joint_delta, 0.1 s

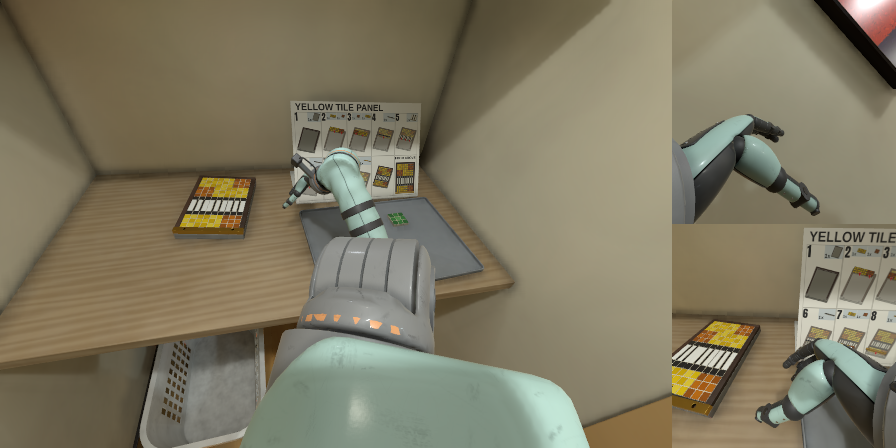R joints -13 29 63 116 73 -101 90, 256 -635 955, 61 23 -76, 12 -97 -19, 41, tips 13 3 104, 13 76 105, 6 37 63. L joints -31 20 -2 130 34 19 58, 347 285 990, 79 -59 17, -55 -80 -25, 81, tips 13 10 103, 18 -89 104, 3 -89 105. Torso joints 267. Base. Head -78 41. Camera 59 -84 1401, 9 -74 -67, -97 -21 10

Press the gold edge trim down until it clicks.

done
